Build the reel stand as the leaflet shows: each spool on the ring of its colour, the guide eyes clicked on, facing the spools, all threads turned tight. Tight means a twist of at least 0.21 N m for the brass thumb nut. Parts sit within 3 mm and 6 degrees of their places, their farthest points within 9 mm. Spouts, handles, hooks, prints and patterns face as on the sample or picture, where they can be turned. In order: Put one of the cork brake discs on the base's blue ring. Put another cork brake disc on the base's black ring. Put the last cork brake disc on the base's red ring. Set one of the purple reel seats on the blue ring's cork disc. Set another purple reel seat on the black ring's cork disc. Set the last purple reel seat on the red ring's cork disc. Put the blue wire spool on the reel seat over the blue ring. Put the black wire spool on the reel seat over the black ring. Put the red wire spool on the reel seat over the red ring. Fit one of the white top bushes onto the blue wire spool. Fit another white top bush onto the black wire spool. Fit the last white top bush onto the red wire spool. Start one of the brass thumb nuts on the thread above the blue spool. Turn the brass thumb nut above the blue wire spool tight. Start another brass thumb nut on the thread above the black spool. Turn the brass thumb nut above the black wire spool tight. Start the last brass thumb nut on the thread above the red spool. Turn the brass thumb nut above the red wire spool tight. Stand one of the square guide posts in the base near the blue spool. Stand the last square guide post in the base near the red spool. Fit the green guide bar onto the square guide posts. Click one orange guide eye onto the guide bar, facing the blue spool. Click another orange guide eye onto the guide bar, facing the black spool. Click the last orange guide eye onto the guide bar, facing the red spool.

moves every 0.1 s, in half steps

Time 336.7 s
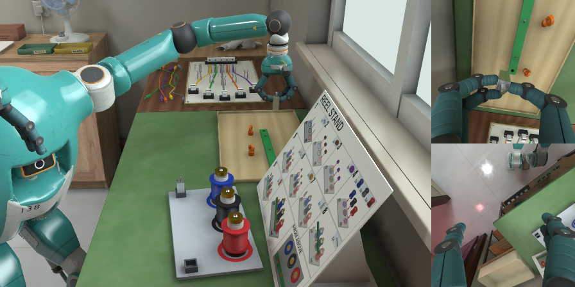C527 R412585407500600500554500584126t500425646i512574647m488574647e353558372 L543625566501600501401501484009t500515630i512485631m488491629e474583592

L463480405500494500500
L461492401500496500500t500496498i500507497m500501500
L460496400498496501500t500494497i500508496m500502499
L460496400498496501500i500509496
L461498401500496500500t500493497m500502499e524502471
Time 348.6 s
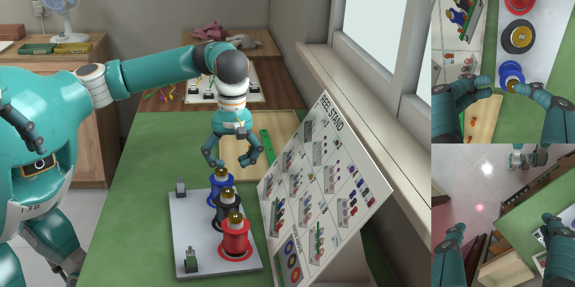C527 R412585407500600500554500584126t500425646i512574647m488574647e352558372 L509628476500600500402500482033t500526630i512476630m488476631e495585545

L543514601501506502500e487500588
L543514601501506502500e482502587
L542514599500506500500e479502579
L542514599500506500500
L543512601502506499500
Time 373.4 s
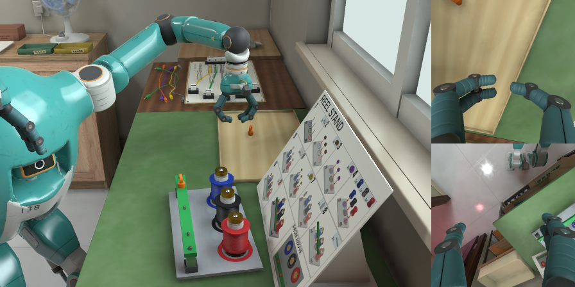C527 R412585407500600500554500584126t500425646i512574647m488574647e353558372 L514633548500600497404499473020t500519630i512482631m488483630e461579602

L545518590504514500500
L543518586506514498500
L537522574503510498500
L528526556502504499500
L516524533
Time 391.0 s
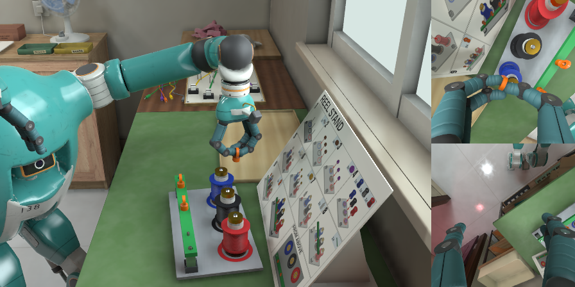C527 R412585407500600500554500584126t500425646i512574647m488574647e352558372 L508621471500600498413499450000t500509629i512492631m488498628e494583543

L447506408494490499500
L448506410494488499500
L448506410496490500500
L445506409494490502500
L446508411493490500500
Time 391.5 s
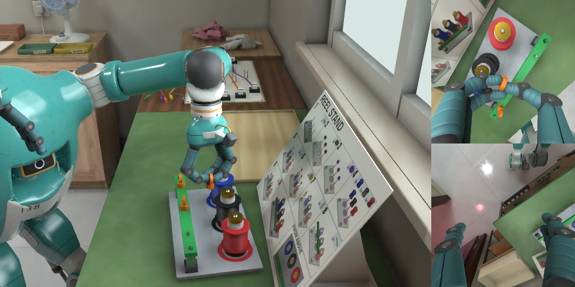C527 R412585407500600500554500584126t500425646i512574647m488574647e352558372 L493622446501600493419497442000t500509629i512492631m488499628e493583522

L451518415494490499500
L456528424494490499500
L471540450
L486548478
L496538493
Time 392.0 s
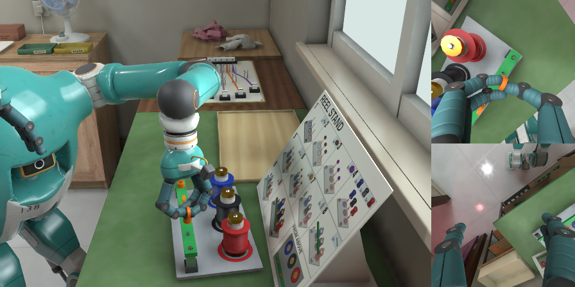C527 R412585407500600500554500584126t500425646i512574647m488574647e352558372 L484631429502599490423496436000t500509629i512492631m488499628e489587508

L499520498
L499508498t500494497i500511493e502496499
L500502500
hold
hold
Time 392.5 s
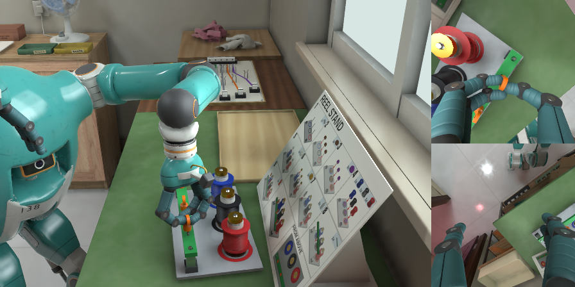C527 R412585407500600500554500584126t500425646i512574647m488574647e352558372 L484634429502599490423495437000t500509629i512492631m488499628e489588508

hold
L501502502493510493500
L501506502486520485500
L502508503487518487500
L501510502491510494500
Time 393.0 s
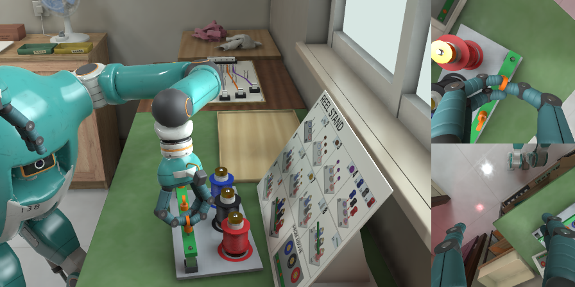C527 R412585407500600500554500584126t500425646i512574647m488574647e352558372 L484635429509598481416497446000t500509629i512492631m488499628e491588512

L502512499496504498500
L500512500
L500508500
hold
hold
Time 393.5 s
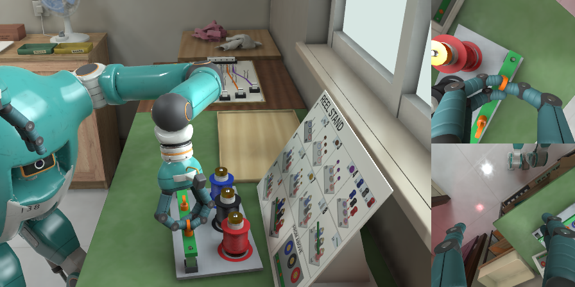C527 R412585407500600500554500584126t500425646i512574647m488574647e352558372 L484637429509598480415497447000t500509629i512492631m488499628e492590513

hold
hold
L500508500
L500514500
L501518502
L501526502
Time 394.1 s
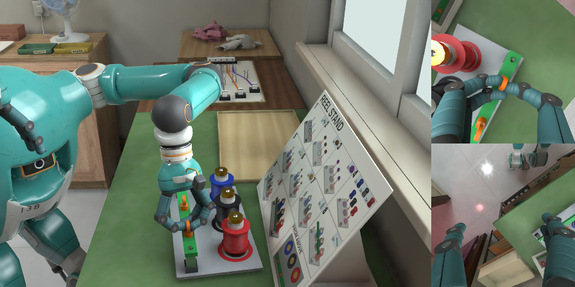C527 R412585407501600500554500584126t500425646i512574647m488574647e352558372 L484638429509597479415497447000t500509629i512492631m488499628e492590514

L501530502
L501534502t500493497i500509497
L501534502
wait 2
L502524503
L502516503
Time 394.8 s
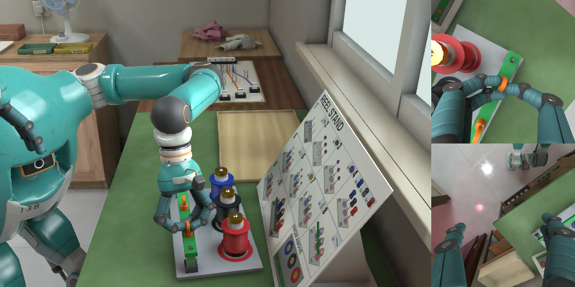C527 R412585407501600500554500584126t500425646i512574647m488574647e352558372 L484639429510597479415497447000t500509627i512491629m488499627e492591514

L502508503
L501500502
L501496502
L501494502t500492496
Lt500492495i500510495
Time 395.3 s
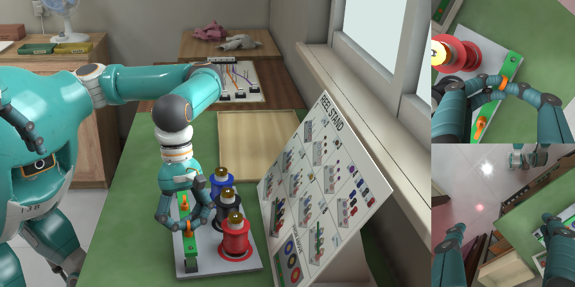C527 R412585407500600500554500584126t500425646i512574647m488574647e352558372 L484638429509598480415497447000t500509630i512492632m488499628e492590513

hold
hold
hold
hold
L500504500
L500508500
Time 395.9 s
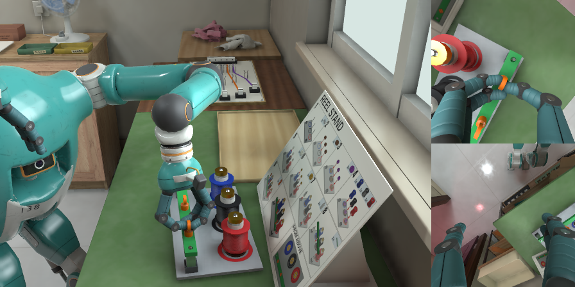C527 R412585407500600500554500584126t500425646i512574647m488574647e352558372 L484637429509598480415497447000t500509630i512492632m488499628e492590513

L500510500
L500510500
L501510502
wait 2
L501506502t500496498i500505498m500501500
L501502502t500500501i500501500m500501500
L501500502t500502500i500498500m500498500
Lt500503500i500497500m500497500
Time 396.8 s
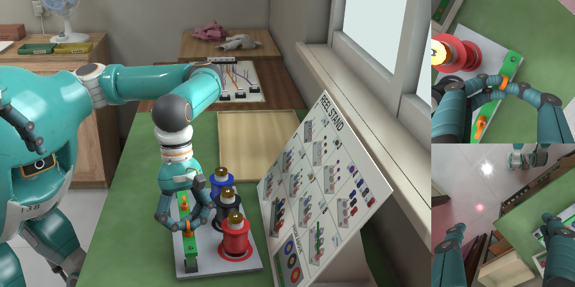C527 R412585407500600500554500584126t500425646i512574647m488574647e352558372 L484638429509598480415497447000t500509630i512492632m488499628e492590513

L500498500t500504500i500495500m500495500
L502494499t500509499i500491499m500487501
L499484498t500516500i500484499m500481502
L499472498t500521502i500478501m500474504
L500452500t500520509i500474513m500471515
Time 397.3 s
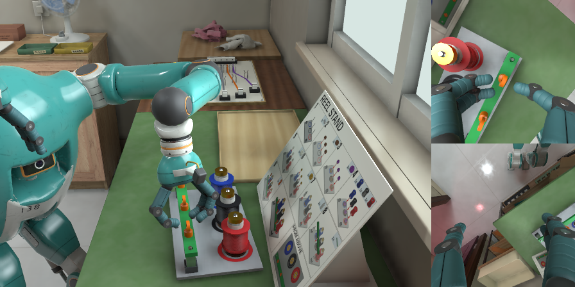C527 R412585407500600500554500584126t500425646i512574647m488574647e352558372 L484633429509598481415497447037t500528631i512473632m488476631e491589513

L499436503500502500500t500518514i500484513m500480514
L499428510503506501500
L498428520506512501500t500506506i500496504m500495504
L499436524511520502500m500497502
L500446526514526503500
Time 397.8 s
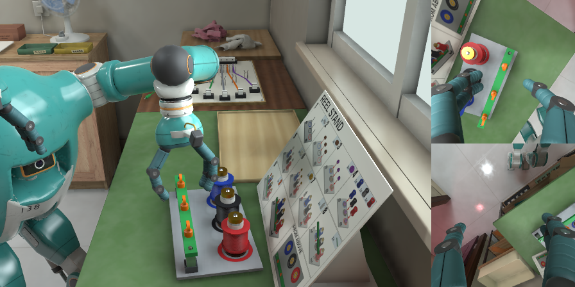C527 R412585407500600500554500584126t500425646i512574647m488574647e352558372 L484615434505599485410499457069t500543645i512457645m488458645e489580513

L498450527517530504500
L499452529517530504500t500501500e485458498
L499454529515530502500t500501500e482450502
L499456529514526503500e483456504
L500468522511518502500e487470501
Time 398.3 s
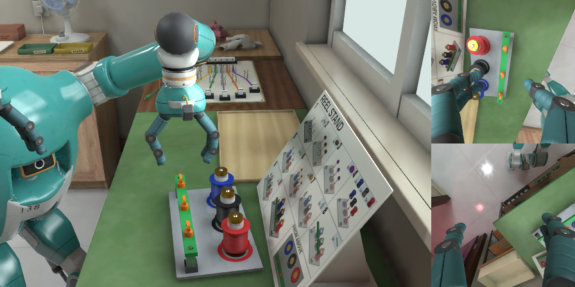C527 R412585407500600500554500584126t500425646i512574647m488574647e352558372 L483602442500600498402500482070t500544644i512457645m488457645e485569513

L501480513507512500500e491482501
L502492506e496490500
hold
hold
L500500500
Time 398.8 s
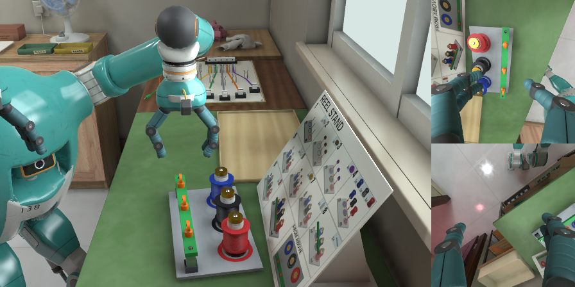C527 R412585407500600500554500584126t500425646i512574647m488574647e353558372 L484600443500600500401500486070t500544644i512457645m488457645e484567513

hold
hold
hold
hold
hold
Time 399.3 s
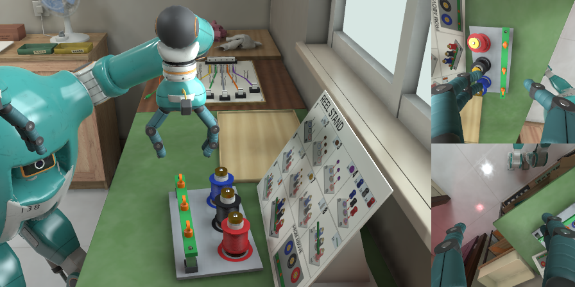C527 R412585407500600500554500584126t500425646i512574647m488574647e353558372 L484600443500600500401500486070t500544644i512457645m488457645e484567513

done
